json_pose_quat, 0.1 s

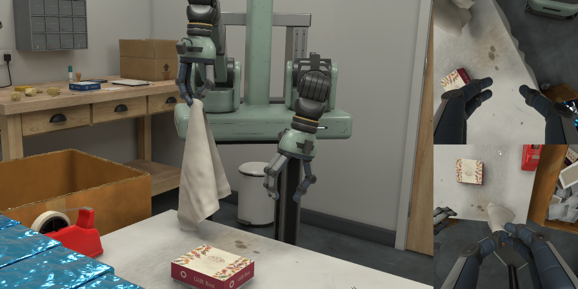R 582 -292 1079, 8 -7 -99, -58 -82 1, 0, tips 0 -4 145, 12 6 147, -12 2 146. L 722 -97 885, 6 -24 -97, -22 94 -24, 45, tips 0 31 146, 12 -30 147, -12 -31 147. Camera 1799 -410 1259, -96 14 -23, 14 99 2
{"right": {"position": [0.582, -0.292, 1.079], "rotation": [0.023, 0.952, -0.302, 0.047], "gripper": 0.000, "thumb": [0.000, -0.004, 0.145], "index": [0.012, 0.006, 0.147], "middle": [-0.012, 0.002, 0.146]}, "left": {"position": [0.722, -0.097, 0.885], "rotation": [0.015, -0.114, 0.986, -0.121], "gripper": 0.045, "thumb": [0.000, 0.031, 0.146], "index": [0.012, -0.030, 0.147], "middle": [-0.012, -0.031, 0.147]}}

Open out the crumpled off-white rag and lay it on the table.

{"right": {"thumb": [0.000, 0.027, 0.122], "index": [0.012, -0.021, 0.131], "middle": [-0.012, -0.023, 0.131]}, "left": {"position": [0.713, -0.100, 0.873], "rotation": [-0.031, -0.189, 0.968, -0.163], "thumb": [0.000, 0.032, 0.146], "index": [0.012, -0.029, 0.147]}}
